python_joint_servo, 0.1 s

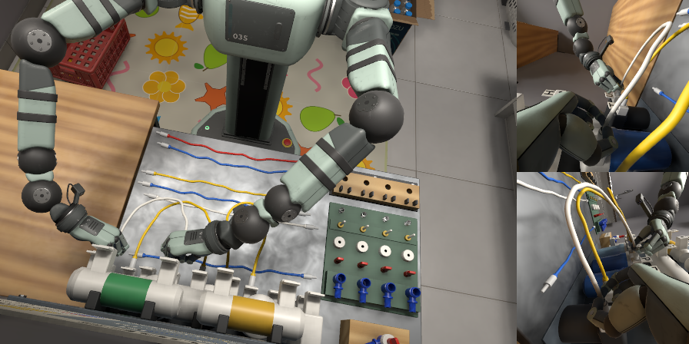R joints 94 43 46 65 -12 -40 -123, 639 -223 92, 47 24 -85, 1 96 27, 0, tips 16 30 89, 16 44 91, 5 38 53, -9 36 47. L joints 104 9 48 70 -6 -14 -101, 638 -78 163, 47 -24 -85, 2 97 -26, 0, tips 15 -30 90, 16 -44 91, 5 -38 53, -9 -36 47. Torso joints 725. Base. Camera 756 37 956, -41 3 -91, -16 98 10
right.servo_j([1.641, 0.747, 0.809, 1.130, -0.213, -0.703, -2.147])
right.gripper.move(0.000)
right.move_thumb(0.016, 0.030, 0.089)
right.move_index(0.016, 0.044, 0.091)
right.move_middle(0.005, 0.038, 0.053)
right.move_ring(-0.009, 0.036, 0.047)
left.servo_j([1.814, 0.161, 0.834, 1.225, -0.103, -0.237, -1.761])
left.gripper.move(0.000)
left.move_thumb(0.015, -0.030, 0.090)
left.move_index(0.016, -0.044, 0.091)
left.move_middle(0.005, -0.038, 0.053)
left.move_ring(-0.009, -0.036, 0.047)
torso.move(0.725)
base.move(0.000, 0.000, 0.000)

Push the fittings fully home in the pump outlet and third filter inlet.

right.servo_j([1.631, 0.734, 0.818, 1.098, -0.217, -0.712, -2.142])
right.move_thumb(0.016, 0.045, 0.083)
right.move_index(0.019, 0.031, 0.082)
right.move_middle(0.005, 0.037, 0.053)
left.servo_j([1.805, 0.156, 0.833, 1.195, -0.104, -0.247, -1.761])
left.move_thumb(0.017, -0.045, 0.082)
left.move_index(0.019, -0.031, 0.083)
left.move_middle(0.005, -0.037, 0.053)
